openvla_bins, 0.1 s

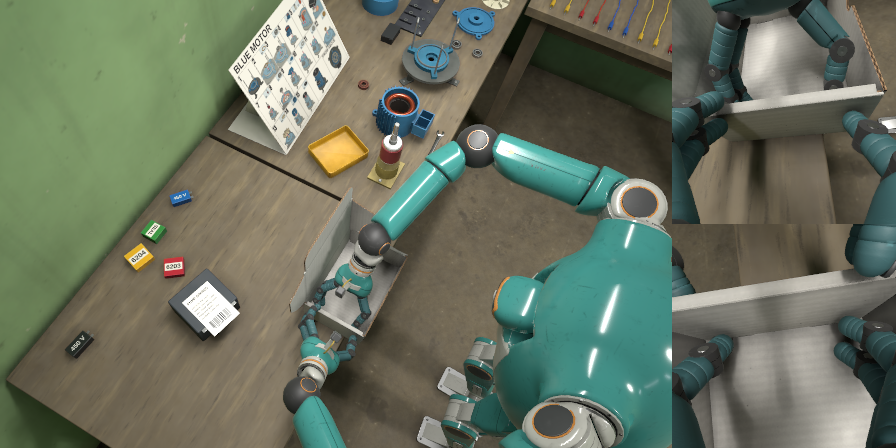R 4 217 1300, -34 78 52, -83 -51 23, 83, tips 0 -50 145, 12 50 146, -12 49 146. L -7 236 1243, 25 -41 88, 79 61 5, 94, tips 0 56 145, 12 -55 146, -12 -54 146. Base. Camera 2086, 5 -46 -89

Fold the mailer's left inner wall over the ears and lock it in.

128 128 128 128 128 128 164 128 128 128 128 128 128 128 128 128 128 128 128 128 128 128 186 128 128 128 128 128 128 128 128 128 128 128 128
